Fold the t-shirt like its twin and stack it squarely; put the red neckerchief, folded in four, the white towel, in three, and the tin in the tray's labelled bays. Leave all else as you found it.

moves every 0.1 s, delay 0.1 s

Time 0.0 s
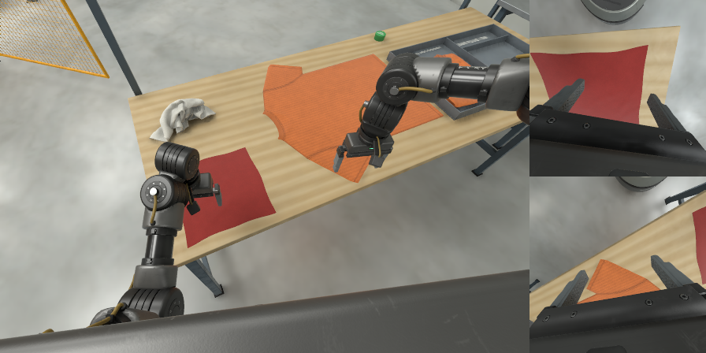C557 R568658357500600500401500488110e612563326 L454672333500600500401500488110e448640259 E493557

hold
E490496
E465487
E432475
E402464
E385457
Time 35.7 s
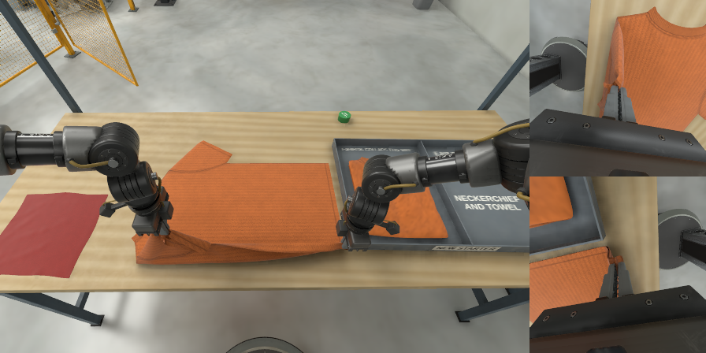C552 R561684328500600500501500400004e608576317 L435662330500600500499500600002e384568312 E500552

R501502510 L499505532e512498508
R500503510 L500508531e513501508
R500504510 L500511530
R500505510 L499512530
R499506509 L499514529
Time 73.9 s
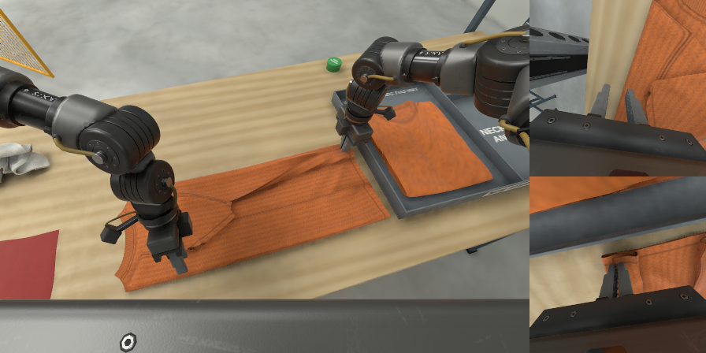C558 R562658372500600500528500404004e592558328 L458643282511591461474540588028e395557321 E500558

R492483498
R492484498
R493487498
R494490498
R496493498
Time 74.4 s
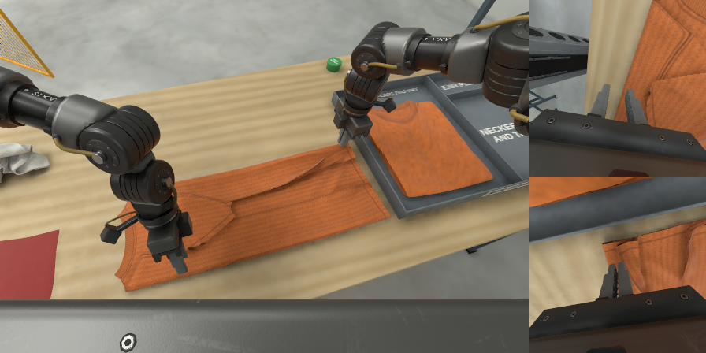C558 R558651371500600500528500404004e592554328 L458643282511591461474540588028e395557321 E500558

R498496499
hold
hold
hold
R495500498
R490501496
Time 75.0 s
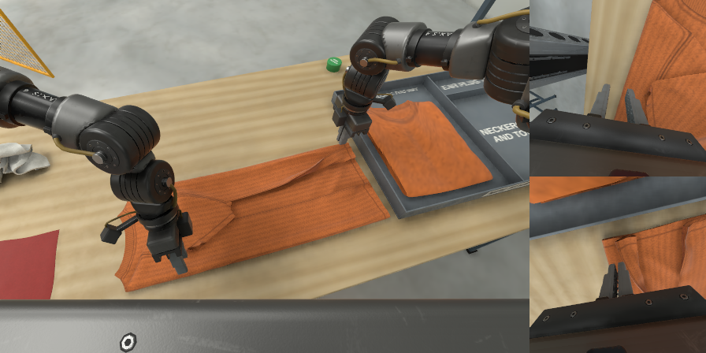C558 R557649371500600500528500404004e591553328 L458643282511591461474540588028e395557321 E500558

R484501494
R480501493
R474501490
R471502488
R469502488e481499504
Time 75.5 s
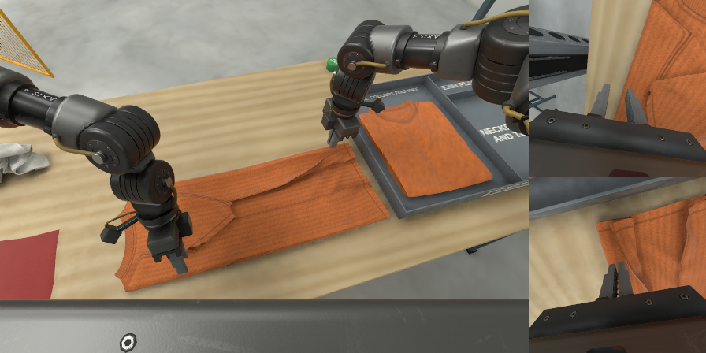C558 R545650366500600500528500404004e586555329 L458643282511591461474540588028e395557321 E500558

R468502489e480501503
R469501489e481504503
R468502488e480505502
R469502488e479504502
R470503488e478504502
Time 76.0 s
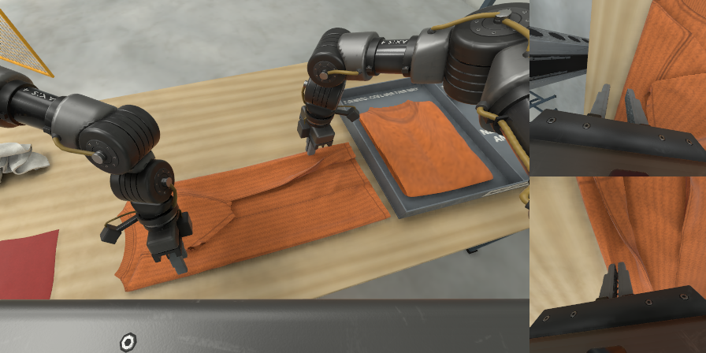C558 R531651361500600500528500404004e575556331 L458643282511591461474540588028e395557321 E500558

R471507488e478506501
R474510490
R482515493
R489517494
R493516495
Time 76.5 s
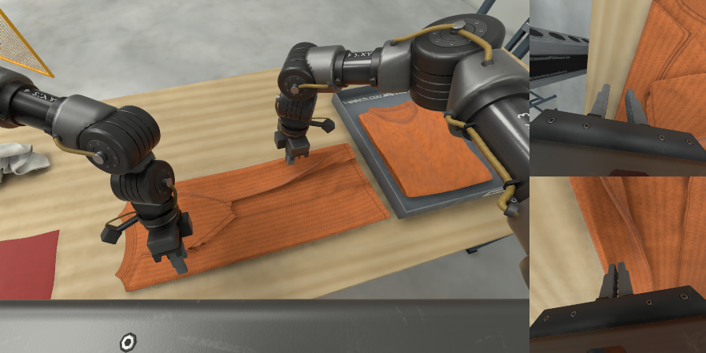C558 R518656356500600500528500404004e566561331 L458643282511591461474540588028e396557321 E500558

R496511497
R497507498
hold
hold
hold
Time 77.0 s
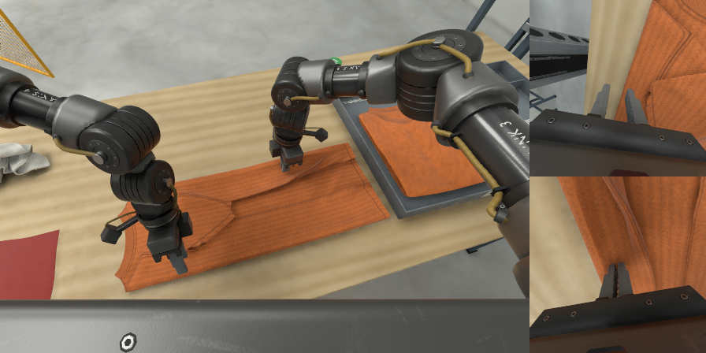C558 R516661355500600500528500404004e564564330 L458643282511591461474540588028e395557321 E500558

R503499501
R506500501
R508500500
R510500500
R513499500
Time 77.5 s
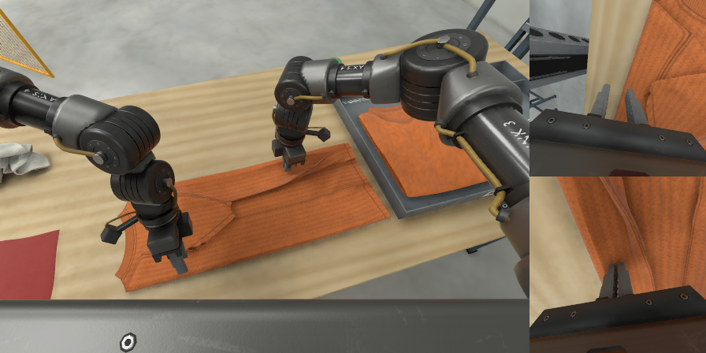C558 R519661355500600500528500404004e567563330 L458643282511591461474540588028e395557321 E500558

R515500500
R516500500
R517500501
R516500501
R516500500
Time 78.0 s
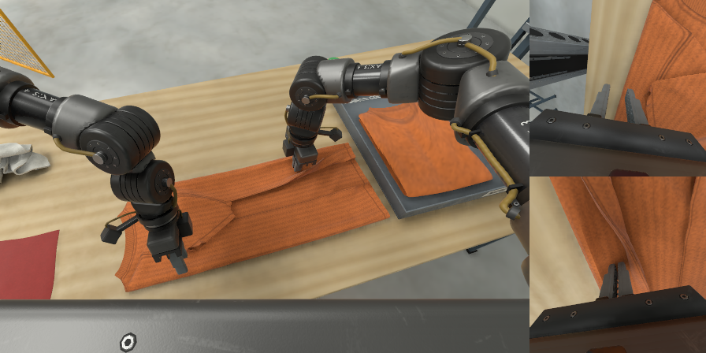C558 R527661355500600500528500404004e575563330 L458643282511591461474540588028e395557321 E500558

R516500500
R517500501
R516500500
R516500500
R516499500
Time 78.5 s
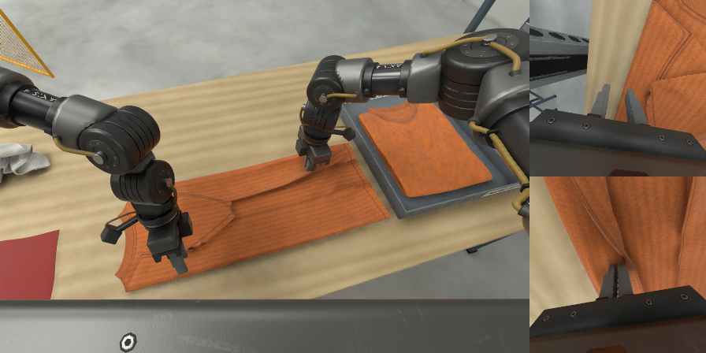C558 R536661356500600500528500404004e582562329 L458643282511591461474540588028e395557321 E500558

R517499500e515495497
R516500500e512494498
R516500500e512498498
R516500500e515499496
R516500500e513498497
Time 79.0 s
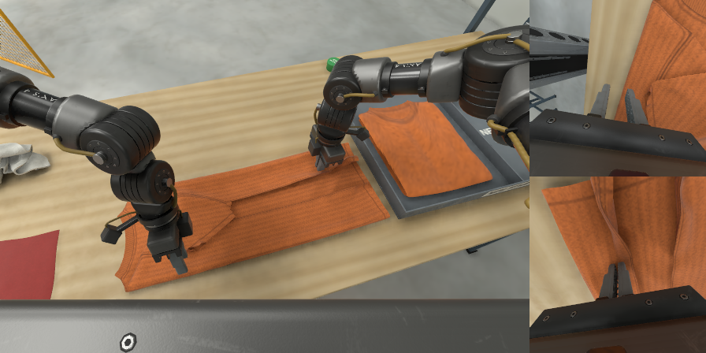C558 R544660356500600500528500404004e590561328 L458643282511591461474540588028e395557321 E500558

R516500500
R516499500
R516499500
R516500500
R516500500
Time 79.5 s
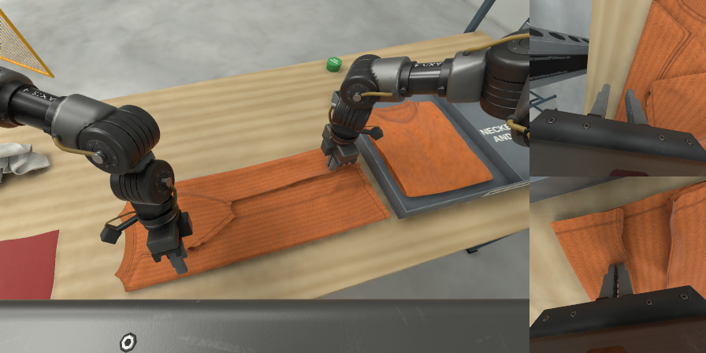C558 R552660356500600500528500404004e596560326 L458643282511591461474540588028e395557321 E500558

R517500500
R517500500
R516500500
R516499500
R516499500
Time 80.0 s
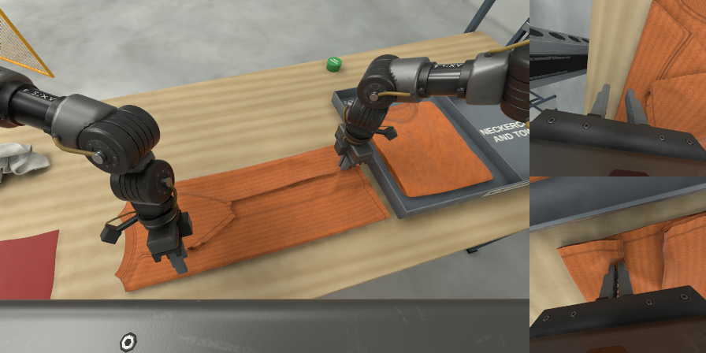C558 R560660356500600500528500404004e603559324 L458643282511591461474540588028e395557321 E500558

R516499500
R515499499
R513496499
R509492498
R506488497
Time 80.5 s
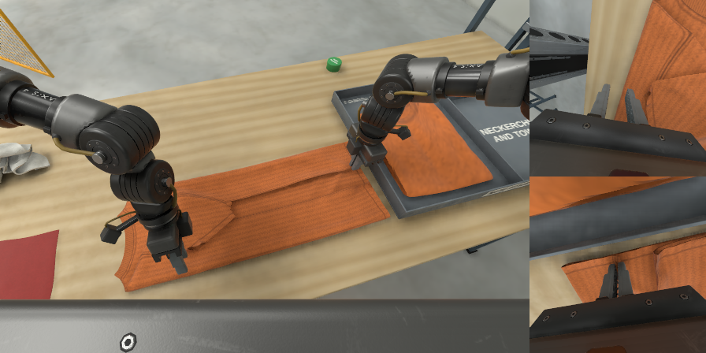C558 R568659356500600500528500404004e608558321 L458643282511591461474540588028e395557321 E500558

R504486497
R503484497
R503484497
R502486497e504488499
R501489497
